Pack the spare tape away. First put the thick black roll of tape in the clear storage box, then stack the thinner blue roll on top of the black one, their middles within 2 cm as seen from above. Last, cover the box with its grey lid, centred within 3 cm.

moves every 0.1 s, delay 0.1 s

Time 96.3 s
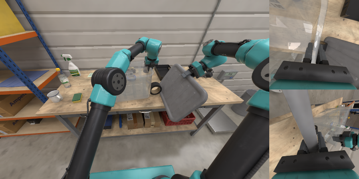C540 R582588377426568497433426494022 L532591415501594534600496507014

R497509499 L502507499499499502500
R496508499 L502505499
R497507500 L503505499
R497504499 L502503499
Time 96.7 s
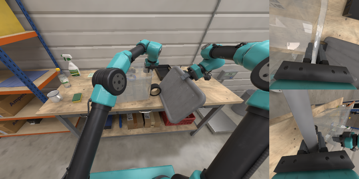C540 R582592377426567497433426494022 L533595415499594534600498507014

R497503500 L501502500
L501501500
R498500500
R499499499501498503500
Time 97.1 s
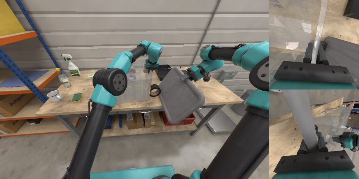C540 R582593377426567497433426494022 L533596415498594534600499507014

R500498500501499501500
R502498500500500500500 L500499500
R503499500500500499500 L499499499499500499500
R503499500501500498500 L498500499499500500500
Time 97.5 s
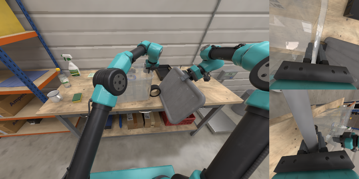C540 R583593377427568497432427493022 L533596415498594535600499508014

R504498500501501498500 L496501499499500501500
R509498501500501499500 L496506499499501503500
R513497501 L496510498499501505500
R516496502 L495514498500501506500
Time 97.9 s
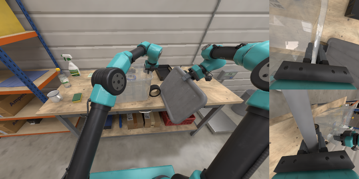C540 R586593378429570498430429493022 L532598414496593535600501507014

R518494501500501500500 L492513499500500506500
R519492502500503500500 L485508502499500505500
R518491502500504500500 L478502506
R517492502500504500500 L473501509
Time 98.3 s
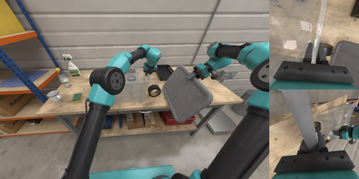C540 R594590378429570500430429496022 L527602415492593537600506507014

R515493502500503501500 L474501508
R509495501500502501500 L478501507
L484501505
L490501503
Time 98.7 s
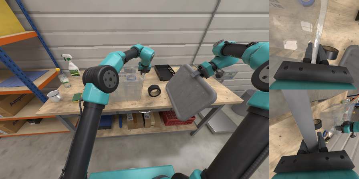C540 R599588379429570503430429498022 L518602419492593537600506507014

hold
hold
L500498500498500504500
hold
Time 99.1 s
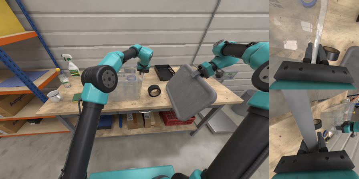C540 R599588379429570503430429498022 L516602419492593537600506507014

L500498499
hold
L500498500498500504500
hold
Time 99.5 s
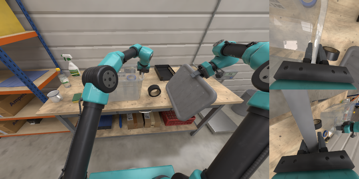C540 R599588379429570503430429498022 L516602420492593536600506507014

L500498499
hold
L499498499499500504531
L499501499501500500500
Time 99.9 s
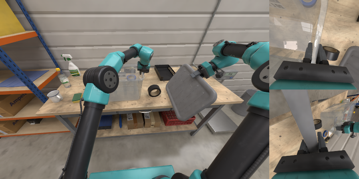C540 R599588379429570503430429498022 L516602420491593536600507507014

hold
hold
hold
hold
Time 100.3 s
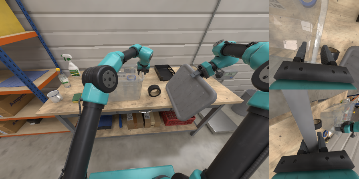C540 R599588379429570503430429498022 L516602420492593537600506507045

L500500500
R505495500500502501500 L500493500501500499500
R512489500500504503500 L499484499501500498500
R520485499501507506500 L496470498503501500500
R525484500501510508500 L493458498506501502500
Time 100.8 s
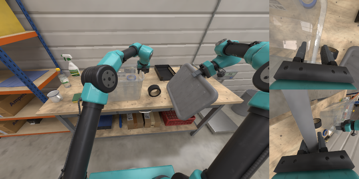C540 R601585379428569505431428500022 L516599419493592537600505507045

R528484499501512509500 L489456497511501503500
R527487499501513510500 L483465496515501504503
R526491498502513511500 L480473493517503505500
R524495497503513510500 L478478492517504505500
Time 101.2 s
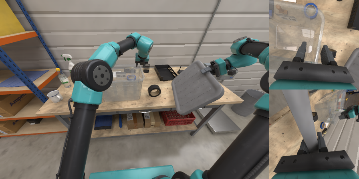C540 R614578378420557522444418511022 L510580418490583554599509506048

R522498496503514510500 L475480491517505504500
R520500496503513510500 L473481490517506503500
R518502495504513510500 L471481488517507502500
R518503495505513509500 L469481487517508501504
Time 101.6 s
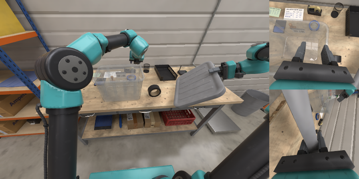C540 R622578377419544539458410516022 L500573414490568573599512501048

R516504494505513509500 L467482485516509500500
R514507494505513509500 L465482484515510500504
R512508493506513509500 L462482482514510500500
R512510494506513508500 L461483481514511500500
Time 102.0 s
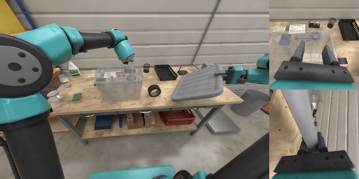C540 R629580374424530558474405515022 L486564408502547588599514491054

R510511494506513508500 L458484479514512499500
R509513494507512508500 L455485478512512499503
R507514493508512508500 L455486477510512500500
R506515493508513507500 L455487477509511501500
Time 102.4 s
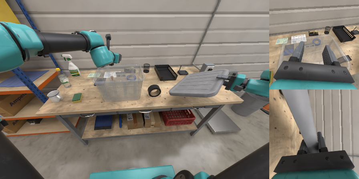C540 R634585372436514575489401509022 L467557399519528594596516476057

R504514495507511506500 L460490480507509501500
R502512497505507505500 L470494485505507501500
R501510498504505504500 L478496489502506501500
R501509497505506503500 L479496489501505501500
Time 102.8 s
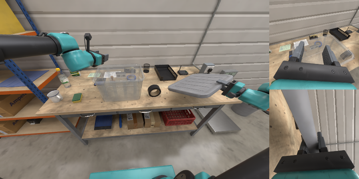C540 R636591370449501586498400500022 L450553391532518593591520465057

R501512497506507503500 L473495486502506502503
R500517497508510504500 L462494481502508503500
R501523496509512505500 L456495478501509504500
R500527496510512505500 L453496476499510505500
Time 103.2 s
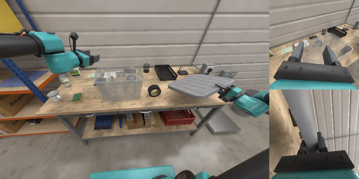C540 R636597369460491591501400491022 L437551384541516590587524456060

R498529497510512504500 L453497476497509506500
R497532498510513504500 L453498475494509507500
R496537499510512503500 L452500476492508508500
R495542500510511502500 L452502476490508509500
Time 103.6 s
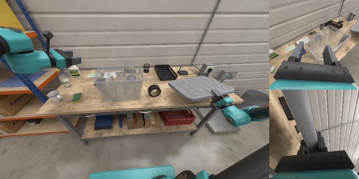C540 R636610367481475595503403475022 L416549373552524582577529443060

R496543501508509502500 L454504476488507510500
R498542501505505502500 L457505478486506510500
R500536501503502501500 L461505480485505508500
R501527501 L465506482484505508500
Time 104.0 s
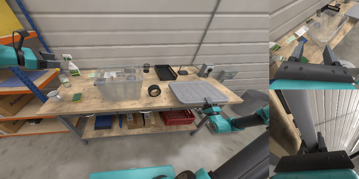C540 R635629367495464593501407464022 L395551363555545570566528430060

R500516501 L471506486486504507500
R500507501 L480505491489502505500
R500501500 L488503495493501503500
L496502499
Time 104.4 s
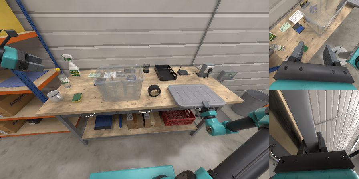C540 R635637368496464593501407464022 L382553356553564555559519422060

hold
hold
R500499500502500499500
hold
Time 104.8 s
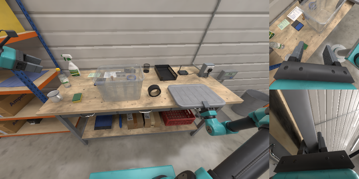C540 R635637368495463593501407463022 L381554356553566554558518421060

L501499500
L502499501
hold
hold
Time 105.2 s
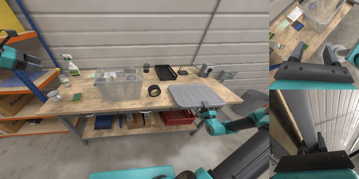C540 R635637368495463593500407463022 L382553356553566554558518421060

hold
R500509501502500501500
R500518501
R500520501
R500516501502500500500
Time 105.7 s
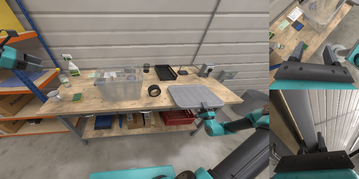C540 R635642368495462592501407462022 L382553356553566554558518421060

R500513501
R500509500
R501504500
R500502500
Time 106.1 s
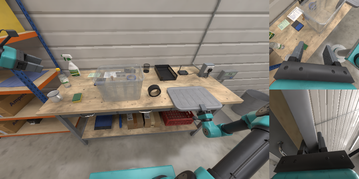C540 R635647368495461592501408461022 L382553356553566554558518421060

hold
R500500500499500500500
hold
hold
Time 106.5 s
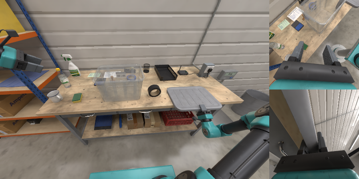C540 R635648368496461592502408461022 L382553356553566554558518421060

R500501500499500500532
hold
R500500500
hold
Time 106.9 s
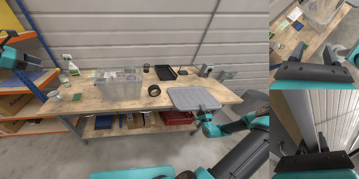C540 R635648368496461592502408461037 L382553356553566554558518421060

hold
hold
R500501498
R501504491
